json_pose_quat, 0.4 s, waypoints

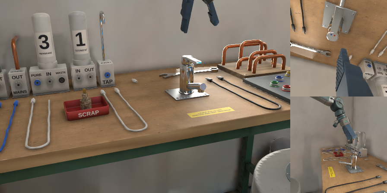R 498 177 245, 39 4 -92, -11 99 0, 90. Camera -399 479 360, 92 -16 -35, -19 -98 -3
{"arm": {"position": [0.498, 0.177, 0.245], "rotation": [0.198, -0.054, 0.979, 0.011], "gripper": 0.090}}

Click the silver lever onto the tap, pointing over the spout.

{"arm": {"position": [0.494, 0.176, 0.258], "rotation": [0.197, -0.054, 0.979, 0.011]}}
